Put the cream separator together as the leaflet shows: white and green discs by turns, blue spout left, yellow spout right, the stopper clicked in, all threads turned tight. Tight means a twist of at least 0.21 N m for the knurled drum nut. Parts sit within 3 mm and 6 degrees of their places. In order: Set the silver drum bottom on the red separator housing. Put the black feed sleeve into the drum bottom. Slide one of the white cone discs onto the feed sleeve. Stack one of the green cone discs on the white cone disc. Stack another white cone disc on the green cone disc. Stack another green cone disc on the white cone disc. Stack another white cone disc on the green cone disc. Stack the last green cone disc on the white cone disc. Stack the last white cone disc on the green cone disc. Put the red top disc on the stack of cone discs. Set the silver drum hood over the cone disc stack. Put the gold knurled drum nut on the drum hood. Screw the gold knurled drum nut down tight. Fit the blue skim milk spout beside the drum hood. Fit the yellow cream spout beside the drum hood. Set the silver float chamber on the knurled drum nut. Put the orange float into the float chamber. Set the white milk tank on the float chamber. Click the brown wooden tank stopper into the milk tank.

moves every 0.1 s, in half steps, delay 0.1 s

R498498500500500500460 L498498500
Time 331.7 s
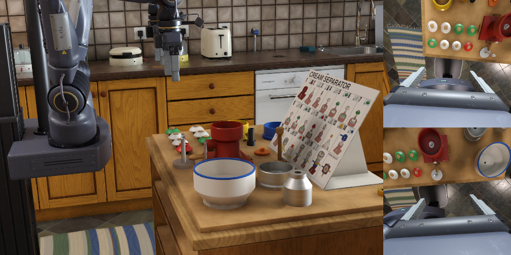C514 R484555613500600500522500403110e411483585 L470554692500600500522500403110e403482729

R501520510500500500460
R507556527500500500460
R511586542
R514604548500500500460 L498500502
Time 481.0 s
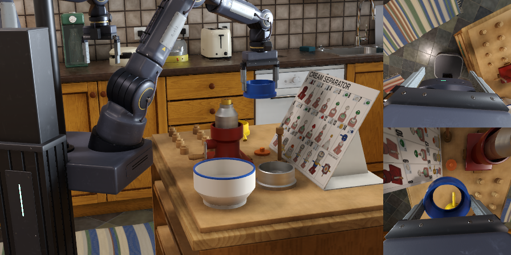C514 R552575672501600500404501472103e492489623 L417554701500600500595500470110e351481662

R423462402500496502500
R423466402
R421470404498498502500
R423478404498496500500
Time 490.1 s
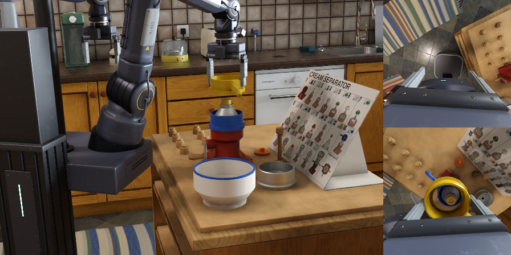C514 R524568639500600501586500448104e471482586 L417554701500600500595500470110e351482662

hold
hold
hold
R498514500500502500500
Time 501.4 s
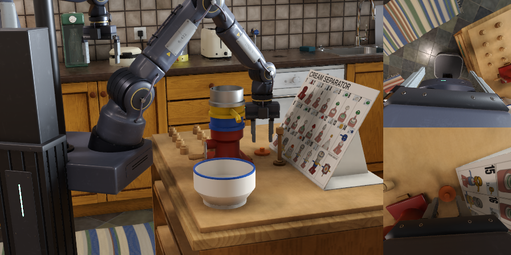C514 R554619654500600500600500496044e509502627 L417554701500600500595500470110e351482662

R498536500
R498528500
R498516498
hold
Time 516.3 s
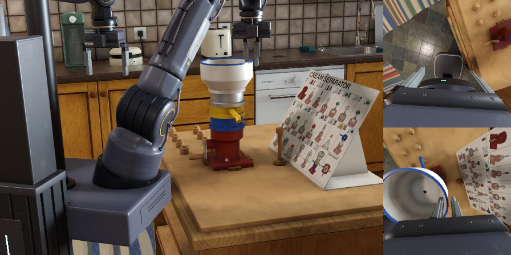C514 R544548634500600499600500496017e509493564 L434554629500600500596500471110e368481589

R532458486
R591502463
R608548457
R574588471
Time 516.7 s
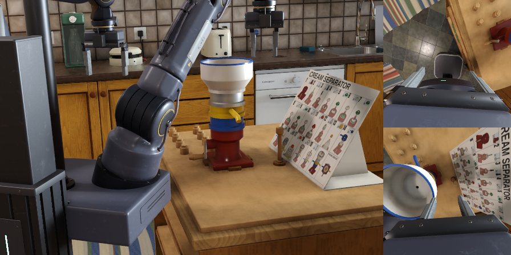C514 R556546630500600499600500496054e512495565 L434554629500600500596500471110e368481589

R534610486502500500500
R511614493
R505614495
R503614494
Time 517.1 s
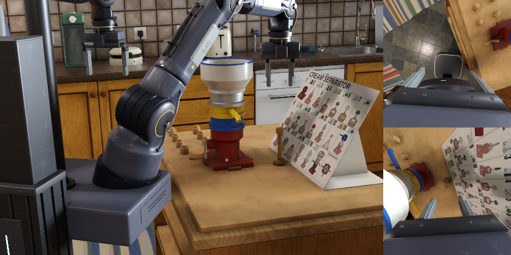C514 R564573627500600500600500496054e519499565 L434554629500600500596500471110e368481589

R500606496
R500586498
R498560500
R498522498
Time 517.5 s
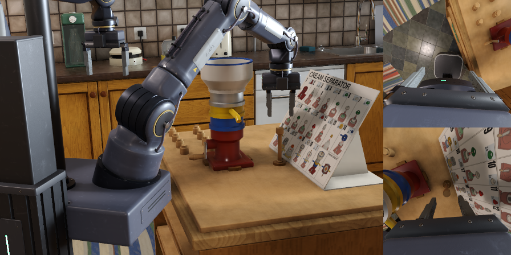C514 R565592627500600500600500496054e522503569 L434554629500600500596500471110e368481589

hold
hold
hold
hold
R498526502500500500488
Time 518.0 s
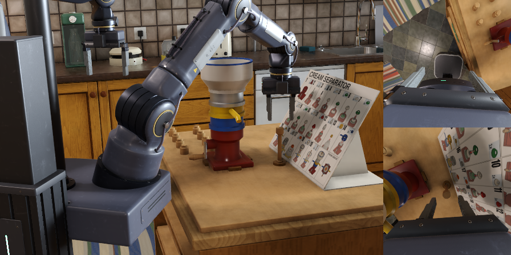C514 R565593627500600500600500496054e522503568 L434554629500600500596500471110e368481589

R496556501
R496570500
R496568498
R498568498
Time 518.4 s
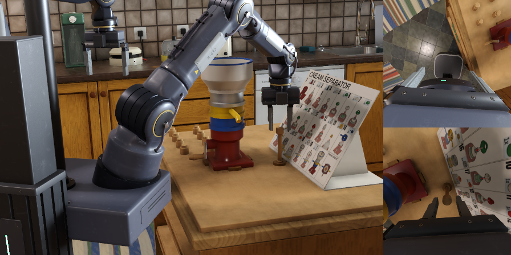C514 R564603627500600500600500496042e524507571 L434554629500600500596500471110e368482589

R498566498
R498554500
R498536500
R498518498
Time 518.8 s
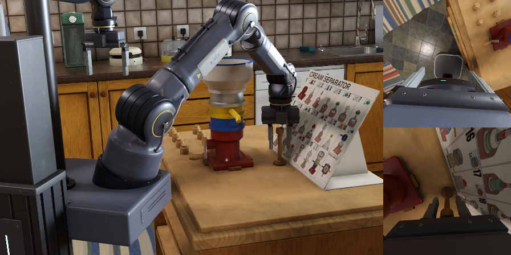C514 R565618627500600499600500496042e528514576 L434554629500600500596500471110e368481589

hold
hold
R498496500502498500460
R498496500502498500460
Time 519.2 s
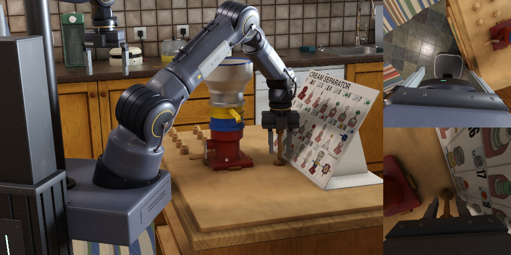C514 R565619627500600500600500496042e528514576 L434554629500600500596500471110e368481589

R498496500500500500460
hold
R498498500500500498468
R498498498
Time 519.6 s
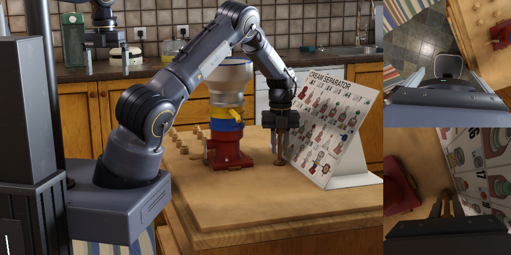C514 R564619627500600500600500496023e528514576 L434554629500600500596500471110e368481589

R498498498500500500500
hold
hold
hold
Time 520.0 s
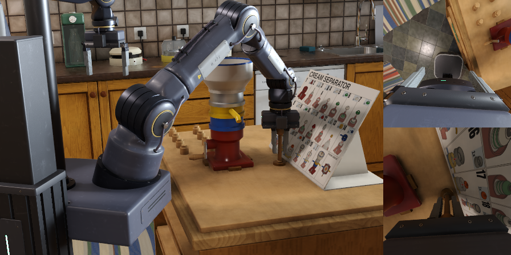C514 R565619627500600500600500496022e528514576 L434554629500600500596500471110e368481589

hold
R498470500
R498436500
R496400500
R494380499
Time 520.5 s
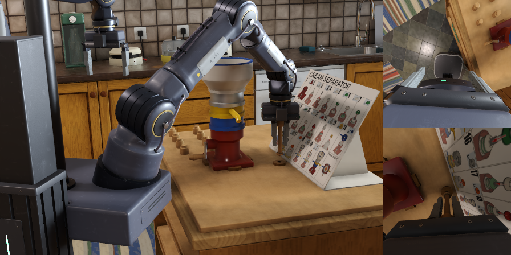C514 R564607627500600500600500496022e525508572 L434554629500600500596500471110e368481589

R494368499
R492372499
R490370501
R488366503
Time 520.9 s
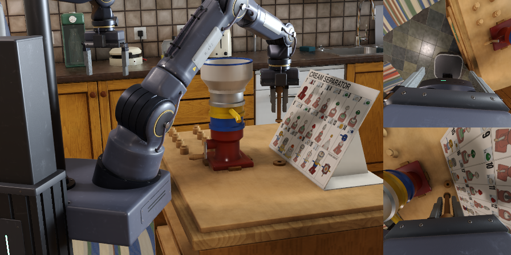C514 R563579628500600500600500497022e519499566 L434554629500600500596500471110e368482589

R484372502
R479374504
R473374505
R463378508
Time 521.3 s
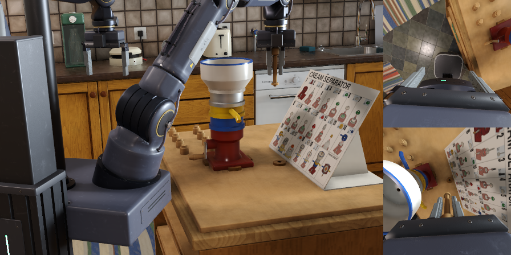C514 R560554628500600500600500497022e515496564 L434554629500600500596500471110e368482589

R442388511
R421408517
R399456522
R388506526
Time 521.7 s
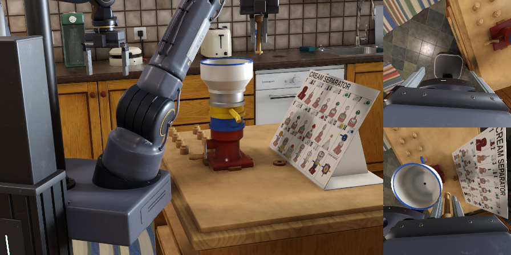C514 R543533632500600500600500497022e508492564 L434554629500600500596500471110e368481589

R394552523
R415582518
R446590510
R475578505
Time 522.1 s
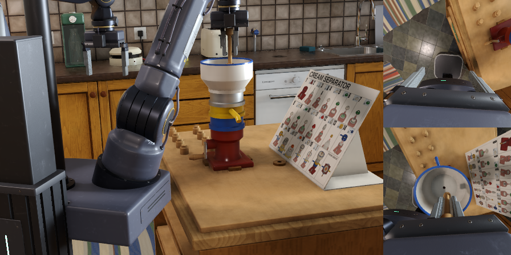C514 R526545636500600500600500497022e504489561 L434554629500600500596500471110e368482589

R492546501
hold
hold
R498498498
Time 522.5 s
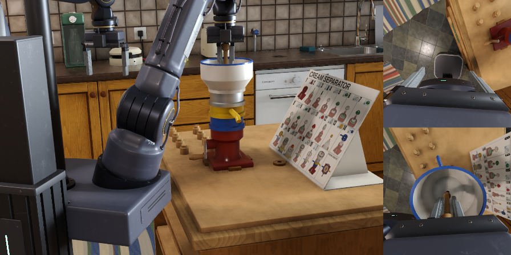C514 R524554636500600500600500497022e504489560 L434554629500600500596500471110e368481589

R498500498
R500510498
R502520496
R500524496
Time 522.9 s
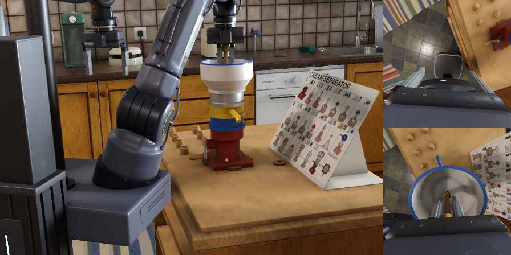C514 R524556636500600500600500497022e504489560 L434554629500600500596500471110e368481589

R498522498
hold
R498502498
hold
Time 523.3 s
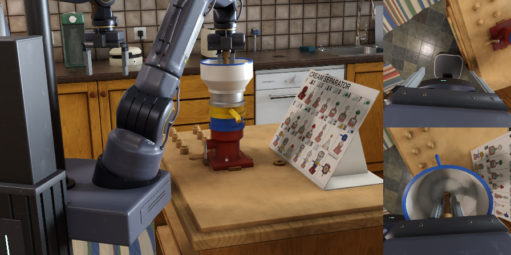C514 R524559636500600500600500497022e505489561 L434554629500600500596500471110e368481589

hold
R498508498
R498518498
R498524498
R498528498
R499530496
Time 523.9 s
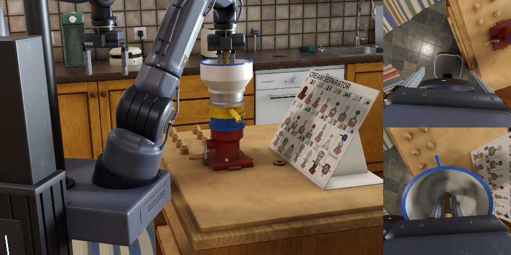C514 R524560636500600501600500497023e505489561 L434554629500600500596500471110e368481589

R499528496
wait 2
R499520496
R499512496
R499504496
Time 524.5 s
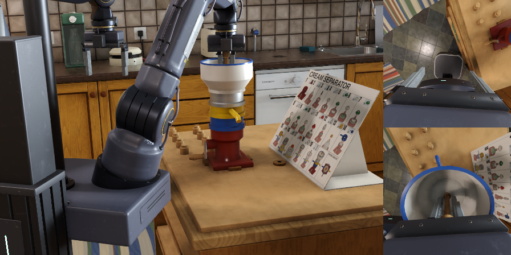C514 R524560636500600501600500497022e505489561 L434554629500600500596500471110e368482589

R499496496
R499492496498500500500
R499490496
R498490498
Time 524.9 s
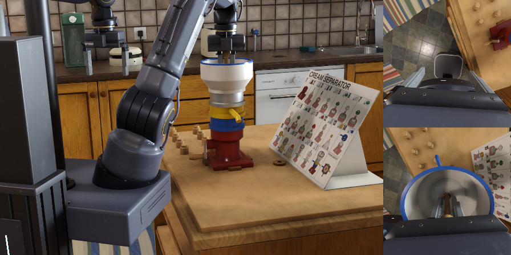C514 R524560636500600500600500497022e505489561 L434554630500600500596500471110e368482589

hold
hold
hold
R498500498
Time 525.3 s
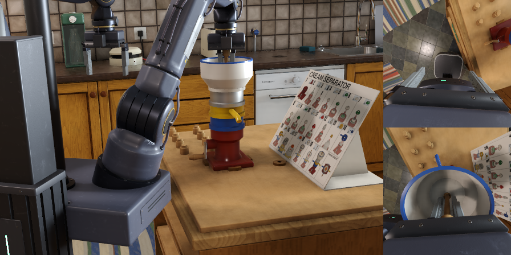C514 R525559636500600500600500497022e505489561 L434554629500600500596500471110e368482589

R496504498500500500514
hold
R498500498
hold
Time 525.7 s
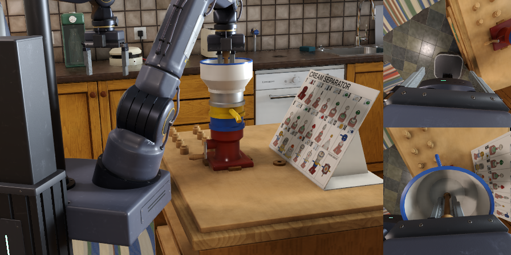C514 R524560636500600500600500497025e505489561 L434554629500600500596500471110e368481589

hold
hold
R498494498
R498472498
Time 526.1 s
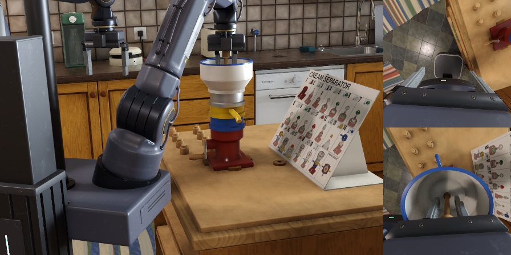C514 R524560636500600500600500497036e505489561 L434554629500600500596500471110e368481589

R498444500
R498416498
R497398496
R488394480
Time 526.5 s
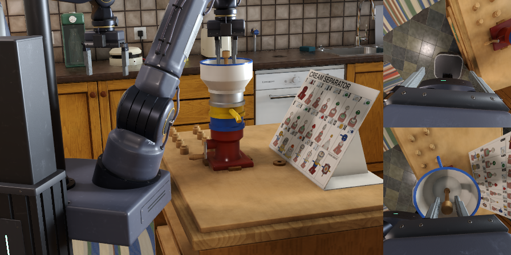C514 R524546636500600500600500497036e504488560 L434554629500600500596500471110e368481589

R477408461
R462434433
R449462409
R444482398
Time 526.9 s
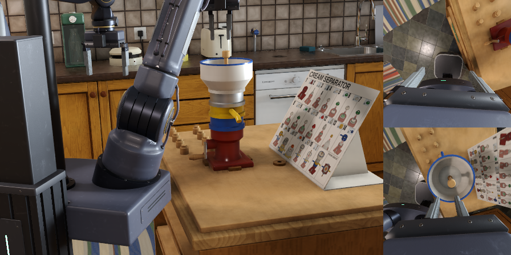C514 R519529625500600500600500497036e501485553 L434554629500600500596500471110e368481589

R444490400
R452496417
R464498435
R478498463
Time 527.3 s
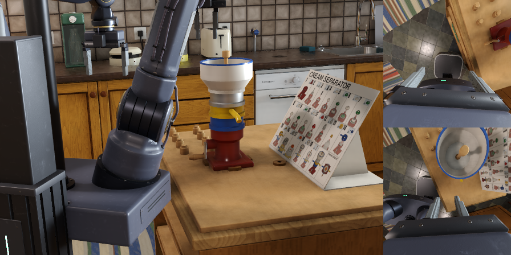C514 R508528606500600500600500497036e499483531 L434554629500600500596500471110e368482589

hold
hold
R498500498
hold
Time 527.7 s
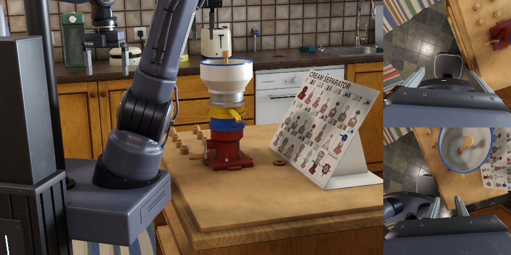C514 R507527603500600500600500497036e499483527 L434554630500600500596500471110e368482589

hold
hold
hold
hold
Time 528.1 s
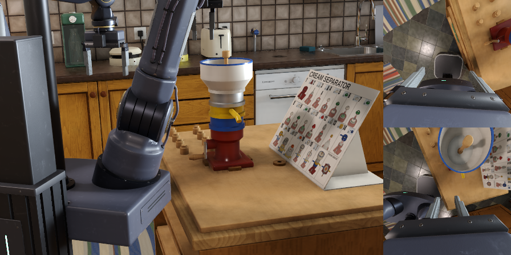C514 R507528603500600500600500497036e499483526 L434554629500600500596500471110e368482589

hold
hold
hold
hold
